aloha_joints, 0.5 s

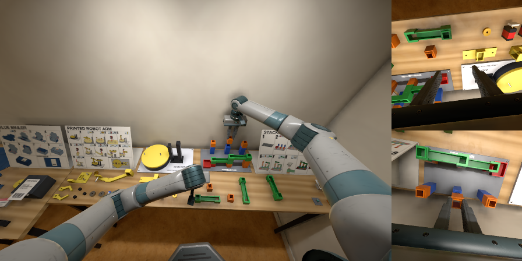R joints 69 32 -74 69 71 -87 40, 724 -276 181, 0 0 -100, 9 100 0, 24. L joints 35 12 -70 122 14 -112 74, 467 -20 151, 42 -2 -91, 5 100 0, 78. Torso joints 885. Base. Camera 139 -6 814, 72 -5 -69, -6 -100 0
[0.603, 0.206, -1.229, 2.132, 0.247, -1.958, 1.286, 0.61, 1.196, 0.564, -1.295, 1.213, 1.245, -1.521, 0.705, 0.19, 0.885, 0.000, 0.000, 0.000]

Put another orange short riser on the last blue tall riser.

[0.603, 0.206, -1.228, 2.131, 0.248, -1.957, 1.286, 0.61, 1.171, 0.554, -1.297, 1.188, 1.231, -1.491, 0.701, 0.00, 0.885, 0.000, 0.000, 0.000]
